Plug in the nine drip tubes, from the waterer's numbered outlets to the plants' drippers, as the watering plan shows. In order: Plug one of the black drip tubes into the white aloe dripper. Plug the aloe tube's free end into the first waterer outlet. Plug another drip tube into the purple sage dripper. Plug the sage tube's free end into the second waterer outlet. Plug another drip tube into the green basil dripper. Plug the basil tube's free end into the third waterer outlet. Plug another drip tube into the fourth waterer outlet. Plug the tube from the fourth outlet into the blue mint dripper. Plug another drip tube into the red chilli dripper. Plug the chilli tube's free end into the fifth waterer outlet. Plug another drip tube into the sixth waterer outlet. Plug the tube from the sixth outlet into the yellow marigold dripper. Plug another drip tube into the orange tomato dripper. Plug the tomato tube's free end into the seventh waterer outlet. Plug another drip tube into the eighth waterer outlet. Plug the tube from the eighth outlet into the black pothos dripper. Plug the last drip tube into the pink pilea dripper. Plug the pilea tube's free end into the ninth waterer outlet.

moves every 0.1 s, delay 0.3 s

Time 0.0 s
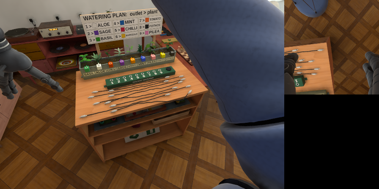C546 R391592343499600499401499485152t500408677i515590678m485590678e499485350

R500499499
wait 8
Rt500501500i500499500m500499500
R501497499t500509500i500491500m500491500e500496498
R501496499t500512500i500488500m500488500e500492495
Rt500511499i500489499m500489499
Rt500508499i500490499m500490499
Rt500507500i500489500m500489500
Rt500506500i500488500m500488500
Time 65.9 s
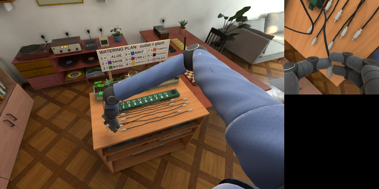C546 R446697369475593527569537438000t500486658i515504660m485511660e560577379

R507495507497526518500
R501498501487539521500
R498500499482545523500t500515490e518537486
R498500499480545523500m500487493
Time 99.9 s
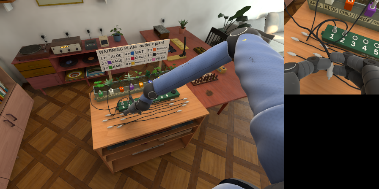C546 R479691394465580548584505554000t500488658i515505660m485513660e600558375

R499499498482543527500e521533485
R500500498482543526500
R498498499482543526500e515529487
R498499499481542526500
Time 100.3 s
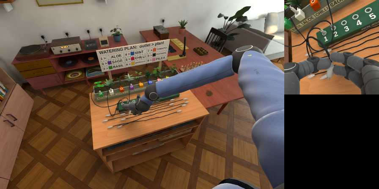C546 R479692394465580549588546488000t500488658i515505660m485513660e611574370

R498499499481543526500
R499499498482543526500
R499498498482543526500e511528484
R498498499482543526500
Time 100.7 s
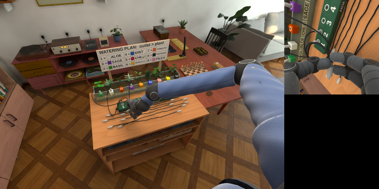C546 R479691394464580548540560430000t500488658i515505660m485513660e616586364

R498499499482543526500
R498500498482543526500e508528484
R499499499481543527500
R499498499481543527500
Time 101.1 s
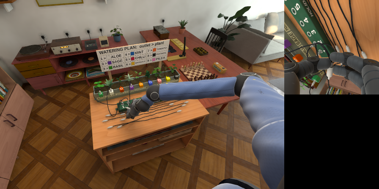C546 R479692395465580549467538414000t500488658i515505660m485513660e620599358

R499499498481543526500e504526483
R498499498482543526500
R498499499482543526500
R499499499481543526500e501526482
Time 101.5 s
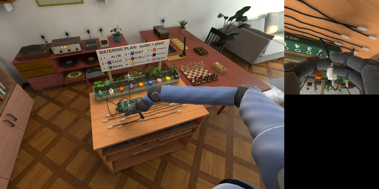C546 R479691394464580548414492449000t500488658i515505660m485513660e623611351

R499498499481543526500
R499498499481543526500m500487493
R498499498481543526500e497527481
R498499499482543526500
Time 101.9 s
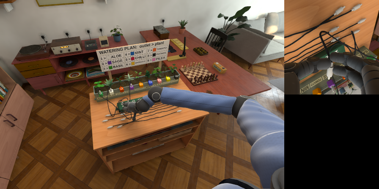C546 R479692395464580549414452515000t500488658i515505660m485513660e623623344

R499498499482543525500
R499499499481543526500e494527478
R498498499481543526500
R499498499482544526500
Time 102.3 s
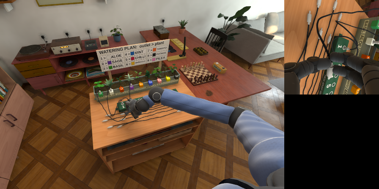C546 R479691395464580549464440572000t500488658i515505660m485512660e621634336

R499499499483541524500e490527477
R499499499489526515500
hold
Rt500513492m500488494
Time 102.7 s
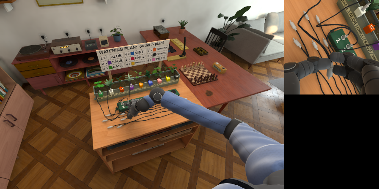C546 R479691395464580549537464586000t500488658i515505660m485512660e617647326

Rt500510494i500491495m500491495
R499499499501500501500t500506497i500494497m500493497
R500500503504502505500e514511474
R503502508507503509500t500508496e521521453
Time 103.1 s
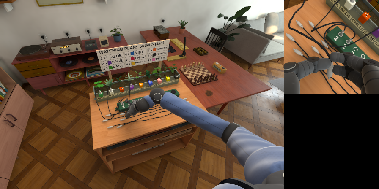C546 R479691395464580549552474581000t500488658i515505660m485513660e615651323

R508504515508504512500t500509495i500493496m500492496e523525444
R514506526510504514500t500510494i500491495m500491495e525516452
R518509535511505515500t500512493i500490494m500489494e526506463
R519510541511505517500t500513492i500489493m500488494
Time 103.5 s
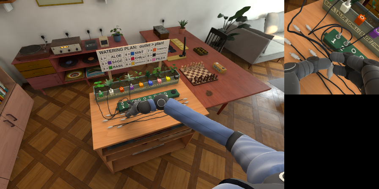C546 R480693398460574554557474578000t500487659i515505660m485513660e619656314

R518511544511505518500t500514491i500488492m500487493
R513511545512504518500t500515490i500487492
R505511545512504518500m500487493e488513489
R493511540511503518500
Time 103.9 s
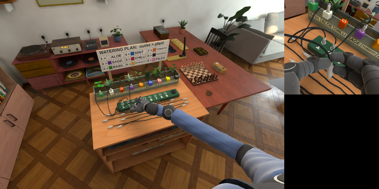C546 R487696414449556565567478571000t500487658i515505660m485512660e626660299

R484510534511503518500
R482509525511502518500
R485508518510502517500
R490507511507502513500
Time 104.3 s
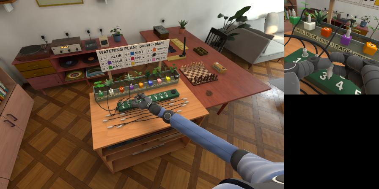C546 R487701432441532574574487565000t500487658i515505660m485512660e621665295

R494506505505501509500
R497502501t500513492i500489493m500488494
Rt500510494i500492495m500491495
Rt500507496i500494497m500493497
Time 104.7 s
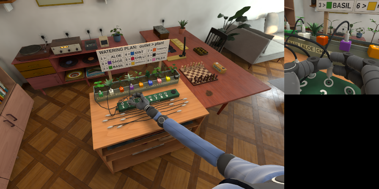C546 R482704440438510578578496563000t500487658i515505660m485512660e608673292

hold
hold
R501499498
R503500498
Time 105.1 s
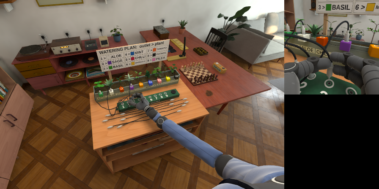C546 R482705440438507578578496563000t500487658i515505660m485513661e605674292

R503501498
R501502499e502498503
R499503499
R499503499
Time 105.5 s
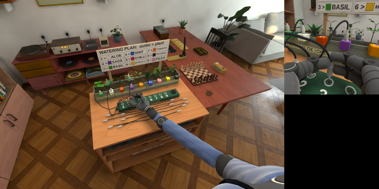C546 R483705440438508578578496563000t500487659i515505661m485513661e606674291

R499504498
R499503499
R499503499500500499500
R498504499
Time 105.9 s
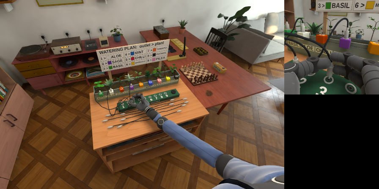C546 R483707440438508578578496563000t500487659i515505661m485513661e606674292

R498506498500500498500
R498508498t500509495i500492496m500492496
R499508499t500511494i500491495m500490495
R499509499500500499500t500512493i500490494m500489494
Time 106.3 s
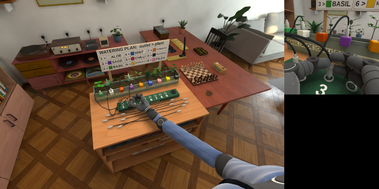C546 R482709440438508578578496563000t500487659i515505661m485513661e605674292

R499507499t500513492i500489493m500488494
R499506499t500515491i500488492m500487493
Ri500487492
Rt500515491m500486493
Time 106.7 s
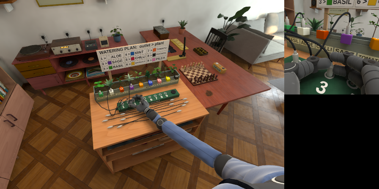C546 R482711440438509578578494563000t500487658i515505660m485512660e604674292

hold
hold
hold
R499503499i500488493m500487493
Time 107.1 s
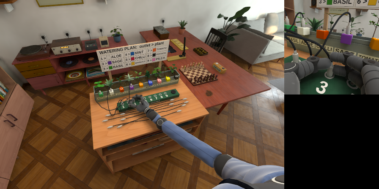C546 R482711440438509578578494563000t500487658i515505660m485512660e604674293

R500500498t500508494i500496495m500493495
R501499496t500497498i500508498m500503498
R504498492t500490501i500516500m500509500
R510495486500500497500t500489501i500516501m500509500
R516491480499499493500t500491501i500512501e529490494
R525489478498499487500t500497500i500504500m500503500e541482497
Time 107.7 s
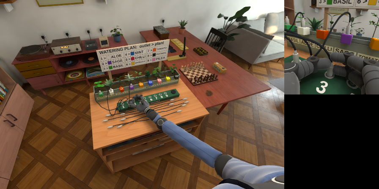C546 R482710439438509578578494563001t500487658i515507659m485513660e605674292

R532490478497498483500e548476498
R537490481496497481500e549471502
R539491485496497481500e548467506
R541492489495496481500
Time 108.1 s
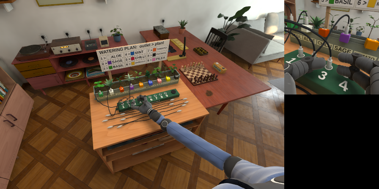C546 R489708432439517577577488563024t500476658i515522660m485522660e617670288

R542493490495495481500
R542493492495495481500
R542493492495494481500
R543493493494494481500e533459517
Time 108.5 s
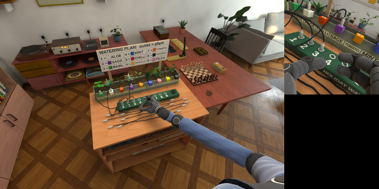C546 R506705426444538573568471567023t500476658i515522660m485522660e636658290

R543493494493493481500e529458519
R543494495493492482500e524461518
R543494495493492482500e520463517
R543495494492491483500e516466518
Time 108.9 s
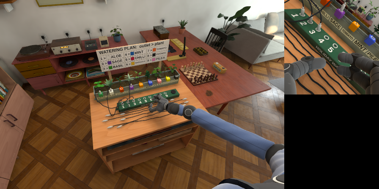C546 R524703422451557566554459574023t500476658i515522660m485522660e651642294

R543495495492491483500e513468518
R542497495492491483500
R542498495491490483500
R543501495490490484500
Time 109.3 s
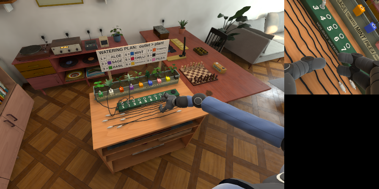C546 R542702419461574555534455583023t500477658i515522660m485522660e660627300

R541504495490490485500
R536513496490489485500
R530520497490489485500
R519526498489489486500
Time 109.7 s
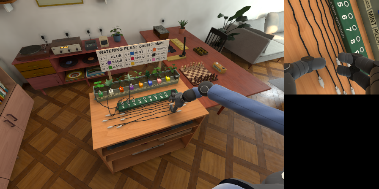C546 R561702417473587542511460591023t500477658i515522660m485522660e664616306

R507527500489489486500
R500524501488488487500e466504540
R497518501488489488500e467493544
R498511501491492490500e475489536
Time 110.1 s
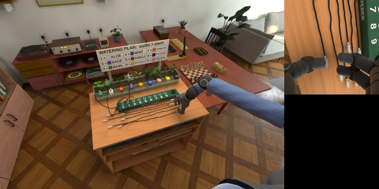C546 R574711415486596526489472596023t500477658i515522660m485522660e659615314

R498506500494494494500e482493524
R499502499497497497500e490497513
hold
hold
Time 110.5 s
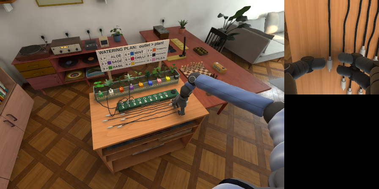C547 R575720415499599510472490595023t500477658i515522660m485522660e648613328

hold
R499498500
hold
R499498500
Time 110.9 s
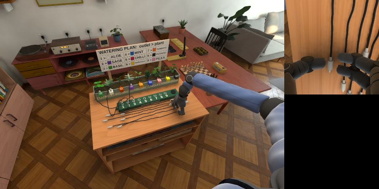C546 R575721415501600508469493595023t500477658i515522660m485522660e646612332

hold
hold
hold
R500502499
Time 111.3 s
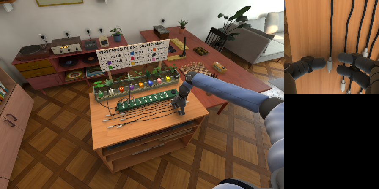C546 R575721415501600507469493595023t500477658i515522660m485522660e646612332

R500507499e499497503
R500511499e499493505
R500511499t500506500i500496500m500496500e498497504
R499509498500501500500t500507500i500495500m500495500
R499505498
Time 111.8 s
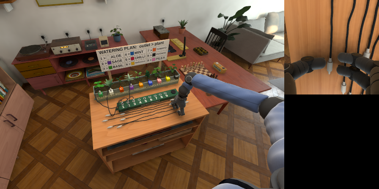C546 R575724415501600507469493595023t500477658i515522660m485522660e646612332

R500502499t500503500i500495500m500495500
Rt500502500i500495500m500495500
Rt500502500i500495500m500495500
Rt500503500i500495500m500495500
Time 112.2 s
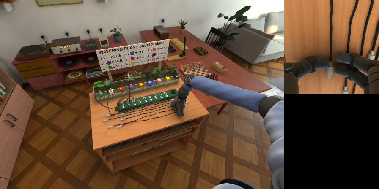C546 R575727415501600507470493595012t500483658i515517660m485517660e645611333

Rt500499500i500495500m500500501
Ri500495500m500501500
Rt500499500i500501500m500499499
Rt500506498i500497498m500494497
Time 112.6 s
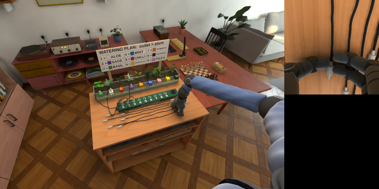C546 R575727415501600507470493595005t500485658i515512660m485513660e645612333

R499499498t500512494i500493495m500489495
Rt500515492i500489494m500487493
R499496499m500487493
R499492499t500513493i500491495m500486493
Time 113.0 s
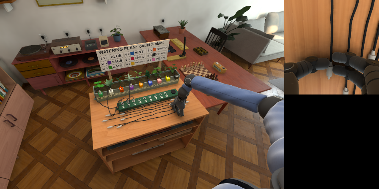C546 R575728415501600507470493595003t500486658i515509659m485512660e645612333

R499487499i500491495
R499485499t500513492
R499488499i500490494
Rm500485492
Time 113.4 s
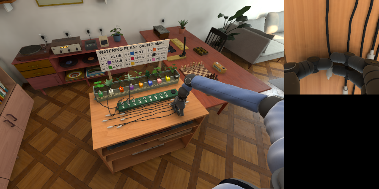C546 R575726415501600507470493595000t500488657i515507659m485512660e645611333

hold
hold
Rt500512493i500492495m500486493
R500496499501501501500t500509495i500493497m500488495
R500493499503503503500t500508496i500495497m500490495
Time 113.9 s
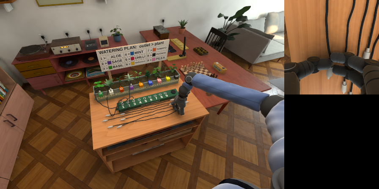C546 R575723415501600507470493595000t500488657i515506659m485512660e646610333

R500486498506505505500
R499478497509508509500
R497470498511511511500t500507497i500496498m500491496
R491463499512511513500t500504498i500497499m500493497
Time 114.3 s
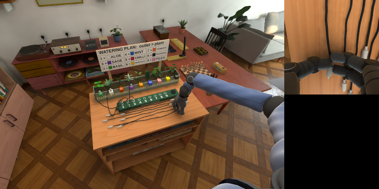C547 R575721415499599510473490596000t500488658i515507659m485512661e648609331

R479464501511511513500t500502499i500499499m500494498
R468473504510510514500e514497483
R460482506510510515500
R457488506510510515500
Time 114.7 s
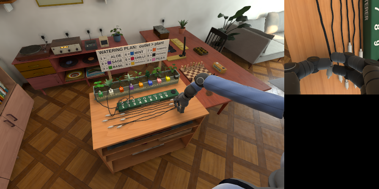C546 R572708416486595527490472595000t500488658i515507660m485512661e660606320

R455491506509510515500
R455494506509509516500
R455497506509509516500
R455498506509508517500e492525488
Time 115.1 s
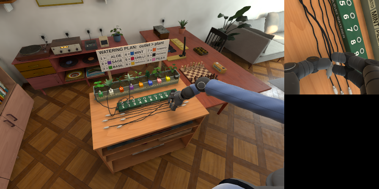C546 R556701419473587542511459591001t500487659i515508660m485512662e663607315

R454498506509508517500e490527489
R455499508508508518500e486530490
R454500508508507518500e482534490
R455500509508507518500e478536490
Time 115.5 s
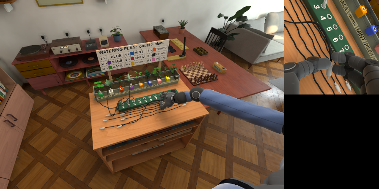C546 R537699423461573555532455583001t500487659i515508660m485512662e660617311

R455500509507506518500e474538491
R455501512507506519500e470539492
R458502515507505519500e467539494
R462504517507504519500e465537494
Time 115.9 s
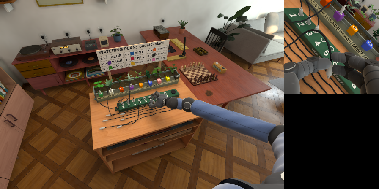C546 R518699427450556566552458574001t500487659i515508660m485512662e652630308

R469506519507504519500e465535494
R476507520506504519500
R482508518506503519500
R486508514506502519500
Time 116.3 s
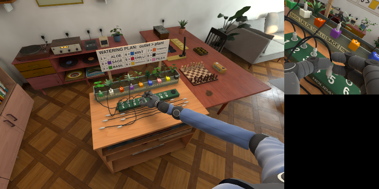C546 R502700434442536574567468568001t500487659i515508660m485512662e639646306

R490509509505501517500
R494507505503501512500
R497503503502501507500
hold
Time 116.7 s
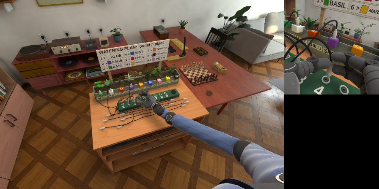C546 R495703442438514577576483563001t500487659i515508660m485512662e626658303

hold
hold
hold
hold
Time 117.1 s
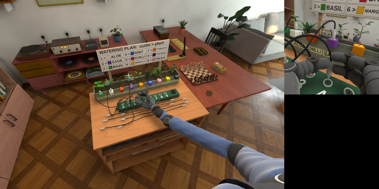C546 R494704443438507578577489563001t500487659i515508660m485512662e620663301

hold
R499498498
hold
hold
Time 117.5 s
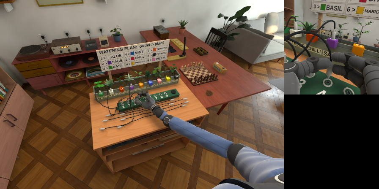C546 R494704443438507578577489562001t500487659i515508660m485512662e620663301

hold
R499499499
hold
hold
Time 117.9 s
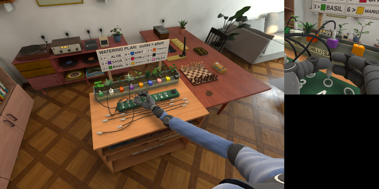C546 R494704443438507578577489562001t500487659i515508660m485512662e620663301

hold
hold
hold
hold
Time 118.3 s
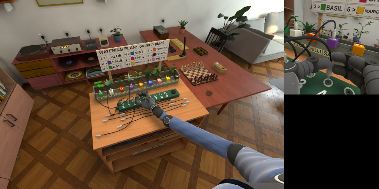C546 R494704443438507578577489562001t500487659i515508660m485512662e620663301

R501498498
R502499498
R502500498
R501502498
R500503499
R499503499e499499503
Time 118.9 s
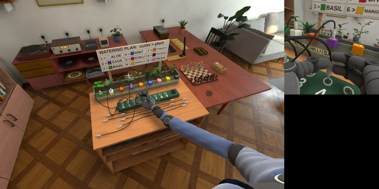C546 R494704443438507578577489562001t500487659i515508660m485512662e620663301

R499502499
R499503499
R499504498
R499505499499500500500
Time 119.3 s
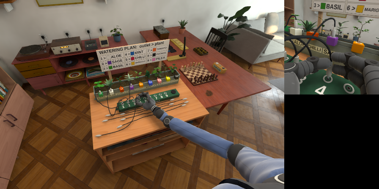C546 R495706443438507578577489562001t500487659i515508660m485512662e620663301

R500506499
R500507499499500500500
R500507499
R500509498
